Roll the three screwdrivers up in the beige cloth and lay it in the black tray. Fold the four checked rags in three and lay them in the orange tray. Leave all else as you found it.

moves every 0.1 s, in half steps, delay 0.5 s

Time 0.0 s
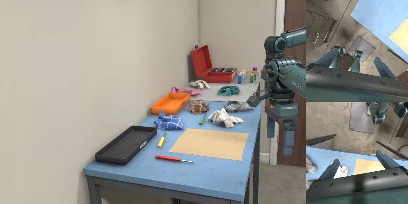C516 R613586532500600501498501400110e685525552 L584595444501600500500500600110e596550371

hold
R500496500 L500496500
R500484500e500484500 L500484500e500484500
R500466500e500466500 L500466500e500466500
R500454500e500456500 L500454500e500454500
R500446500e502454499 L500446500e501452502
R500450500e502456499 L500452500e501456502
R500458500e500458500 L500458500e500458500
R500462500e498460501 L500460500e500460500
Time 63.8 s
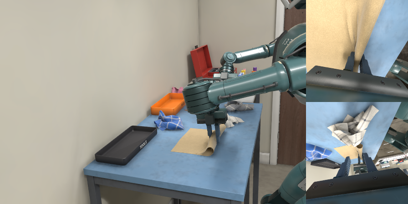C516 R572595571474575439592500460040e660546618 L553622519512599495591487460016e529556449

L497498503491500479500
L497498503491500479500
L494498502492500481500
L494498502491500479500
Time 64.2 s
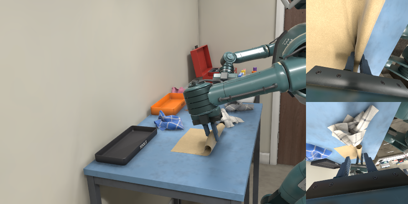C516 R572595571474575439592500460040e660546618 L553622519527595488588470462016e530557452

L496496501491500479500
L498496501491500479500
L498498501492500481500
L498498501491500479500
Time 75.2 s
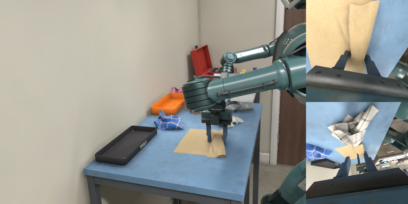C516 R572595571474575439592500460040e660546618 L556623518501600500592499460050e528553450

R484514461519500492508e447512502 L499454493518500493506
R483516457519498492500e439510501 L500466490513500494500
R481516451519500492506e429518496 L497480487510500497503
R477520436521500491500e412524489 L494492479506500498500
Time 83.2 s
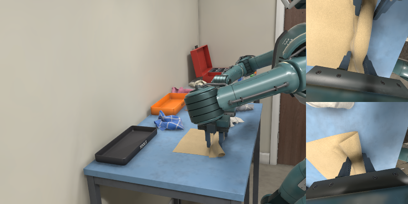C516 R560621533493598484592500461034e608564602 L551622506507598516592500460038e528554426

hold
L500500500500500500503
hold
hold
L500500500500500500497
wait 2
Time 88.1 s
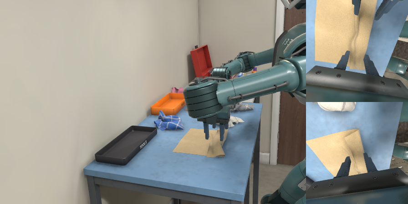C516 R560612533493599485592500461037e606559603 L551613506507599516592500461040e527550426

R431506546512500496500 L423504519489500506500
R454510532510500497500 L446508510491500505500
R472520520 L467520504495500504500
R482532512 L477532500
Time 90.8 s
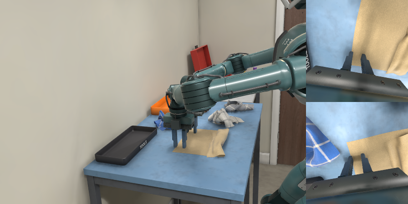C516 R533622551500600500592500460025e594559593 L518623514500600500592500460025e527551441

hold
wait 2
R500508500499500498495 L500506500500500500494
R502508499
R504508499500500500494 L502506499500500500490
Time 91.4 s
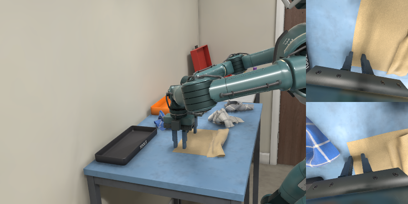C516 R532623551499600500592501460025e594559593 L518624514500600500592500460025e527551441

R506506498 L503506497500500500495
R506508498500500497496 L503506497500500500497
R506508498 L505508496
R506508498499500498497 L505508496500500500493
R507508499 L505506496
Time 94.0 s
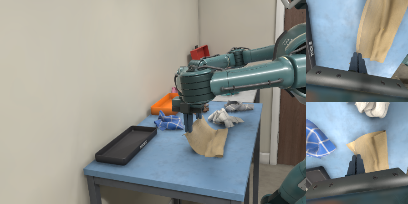C516 R542604547500600500592500460002e596553598 L528606510500600500592500460001e526544435

R543492480500500500500e506492508 L542490482500500503500
R543498480501500502500 L542498482
R545502482503500503500 L545504482501500504500
R545506482501500504500 L545508482
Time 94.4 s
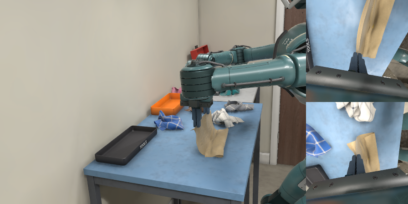C516 R550599543500600500592500460002e598551600 L536600506500600500592500460001e525540432

R542510482501500504500 L543510483503500503500
R542512482501500504500 L540512483502500506500
R539518484502500506500 L537518483502500506500
R537524485 L536526484502500506500e501510504
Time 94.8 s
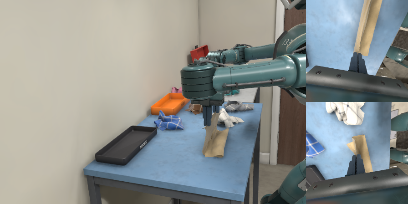C516 R559597539499600501592501460002e600550601 L545598502498600500592501460001e525540430

R534530485503500503500 L533532486502500506500e501512507
R533534486504500505500 L531534488502500506500
R531538488502500506500 L531538488503500503500
R530540486501500504500 L531540488503500503500
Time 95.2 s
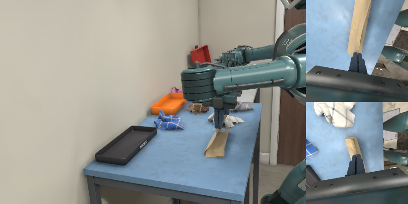C516 R567599536496600502592505460002e601552602 L553600499495600502592505460001e526541429

R527538489501500504500 L525540490502500506500
R521534491501500504500 L521534491502500506500
R512520496 L512520496
R503506497501500502500
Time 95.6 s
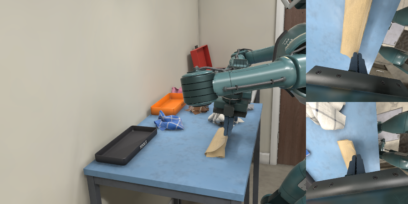C516 R575606532491600504591510460002e602555602 L561607495491599504591510460001e526544430

hold
R500500500
hold
hold
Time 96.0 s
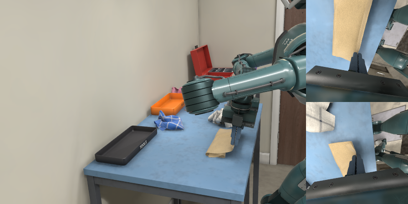C516 R580614530488599505591513460002e603561601 L566615493487599505591514460001e526550432

R504508499 L503508497
R509516498 L507514497
R509520498500498500500 L507518497
R503518497 L503520497
R498518501497500497500 L497520500500500497500
R494518502498500494500 L494518502498500494500
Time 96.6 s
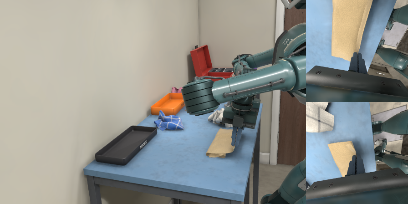C516 R580614530488599506591514460002e603562600 L566615493487599505591514460001e527550432

R494516502498500494500 L493516503498500494500
R494514502499500496500 L494512502499500496500
L497508500
L500502500499500498500
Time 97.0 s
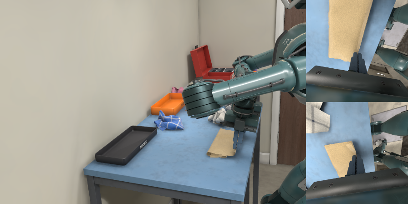C516 R582618530488599506591513461002e604564600 L568619492487599505591514460001e527553432

L500500500
hold
R500500500500500500511 L500500500500500500511
hold
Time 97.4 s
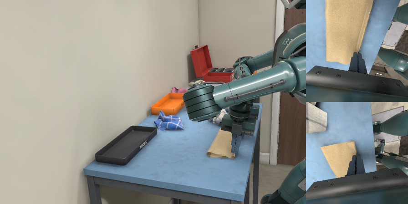C516 R580621530492600504592509461002e605565600 L566622493491600504591510460001e527554431

hold
hold
hold
hold
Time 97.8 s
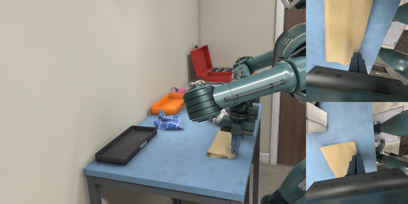C516 R580622530492600504592509461002e605565600 L566623493492600504591509460001e527554431

R513500494496500495500 L512500496497500497500
R525500490495500491500 L525500490497500493500
R530498486495500491500 L533500486495500491500
R527496486495500491514 L530498489495498491514
R518488493497502493500 L518488493
R504474499499502496529 L506474498499500496532
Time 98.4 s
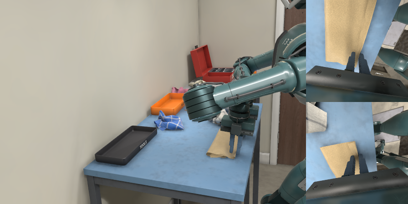C516 R580622530492600504592509461013e605565600 L566623493492600504591509460012e527554431

R493454503 L493454503e492466496
R485442507500498500525 L484442505499500498527
R473458517 L471458508
R463484527500500500519 L458484508500500500522
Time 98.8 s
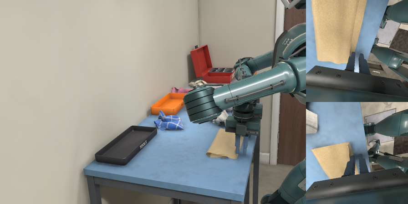C516 R586621528498600500592502461017e606566600 L572622491498600500592502461014e528556432

R450502543 L435500509
R440506554500500500515 L421504507500500500516
R445506553 L425504507
R454504542 L438504504
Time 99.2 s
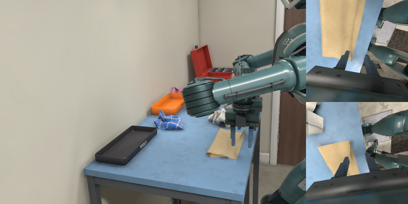C516 R585613528500600500592500460053e604562601 L571614491500600500592500461050e526550431

R475504526 L466502502
R490502510
L498500501
hold
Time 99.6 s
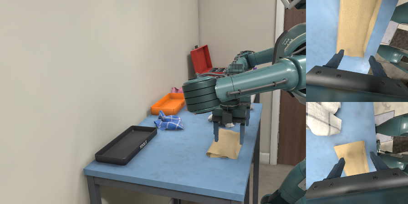C516 R575611537500600500592500460081e607558605 L559612493500600500592500461081e527547426

R502502499 L500502500
R502512496 L501512502
R499524493 L503524503
R499530493 L503532503500502500500
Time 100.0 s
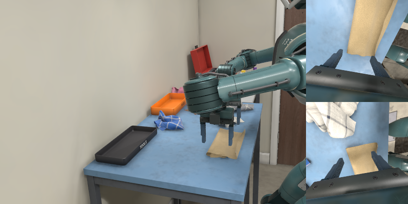C516 R569612543500600500592499460084e609557606 L550613493500600500592500461084e527546423

R499530496501502502500e497506497 L501532502
R500526497e499504498 L500526500
R499520498 L500522500
R500518500 L500518500
R500514500 L500512500
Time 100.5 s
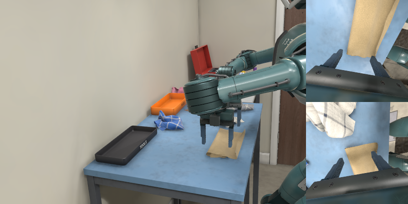C516 R569614542500600500592500460084e609558606 L550615494500600500592500461084e527548424

L500506500
R500502500
hold
hold
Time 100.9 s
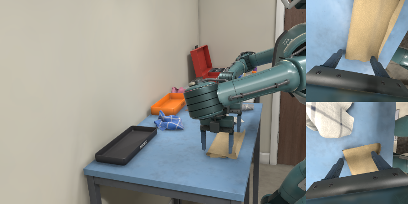C516 R569620541500600500591501460084e609560605 L551621494500600500592500460084e527551424

R498500501499498498494 L498500501502500499494
R495500504499498498488 L497500503502498499488
R494500505 L496500501
R494500502500500500494 L494500502500500500482
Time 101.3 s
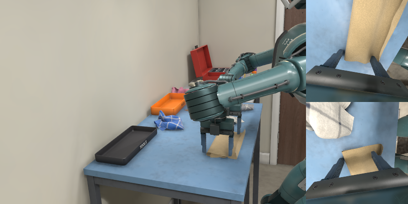C516 R569622541500600500592501460084e609561605 L551623494500600500592500460084e528552424

R494500502 L494500502
R494500502500500500493 L493500503500500500486
R494500502 L494500502
R493500503500500500494 L494500502500500500493
R493500503 L494500502
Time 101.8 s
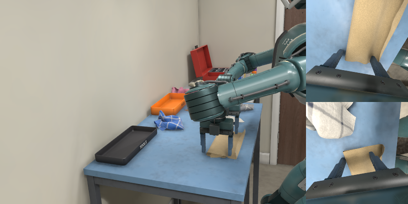C516 R568622542500600500592500461072e609561605 L550623494500600501592500461082e528552424

R494500502500500500493 L494500502500500500494
R494500502500500500494 L494500502
R494500502500500500494 L494500502500500500494
R494500502 L493500503e498490507
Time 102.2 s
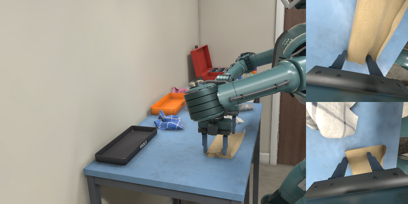C516 R567622542500600500592500460059e609560605 L549623495500600500592500461059e528552424

R494500502500500500493 L494500502500500500494e498492504
R494500502 L494498502
R494500502500500500494 L494500502500500500493
R494500502 L493500503
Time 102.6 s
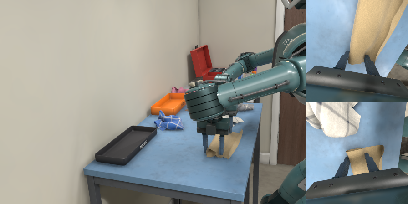C516 R566622543500600500592499461047e608560604 L547623495500600500592500461046e528551424

R494500502500500500494 L494500502500500500495
R493500503 L494500502
R493500503500500500494 L494500502500500500493
R495500504 L493500503
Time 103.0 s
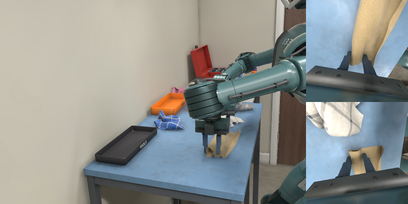C516 R564622543500600500592499460034e608560604 L546623496500600500592500461034e527550425

R495500504500500500494 L493500503500500500492
R494500502 L494500502
R494500502500500500495 L494500502500500500493
R496500501500500500495 L496500501500500500493
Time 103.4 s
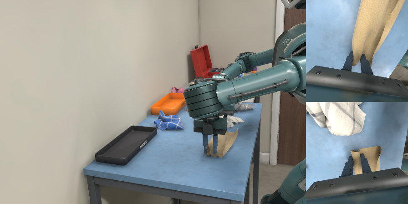C516 R563622544500600500592499461022e608560604 L545623496500600500592500461022e527550425

R497502503 L498500501500500500493
L498502501
hold
R500504500500500500490
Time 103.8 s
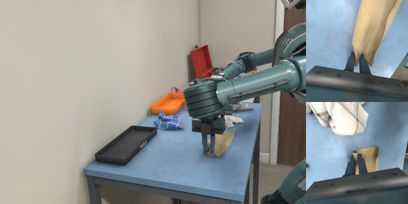C516 R562622545500600500592499461010e607560604 L544623497500600500592500460015e527550425

hold
hold
hold
R498496501 L499492498
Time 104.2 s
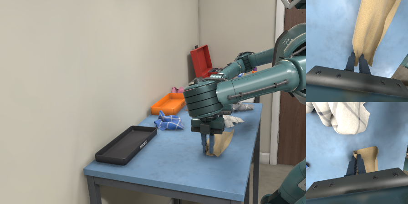C516 R561621545500600499592499461004e607560604 L543623497500600501592500460014e527550425

R497488503501500502500 L497484500498500501500
R495480504 L496478501
R495476504 L497476503
R495476504 L496474501
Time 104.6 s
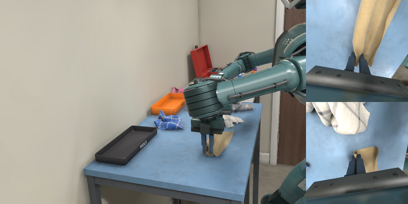C516 R561621545500600499592499461004e607560604 L543623497500600501592500460013e527550426

R494476502 L493472501
R490474503503500503500 L488472502500498503500
R481470502505500506500 L481472502502498506500
R468468498505500509500 L469468500505500509500
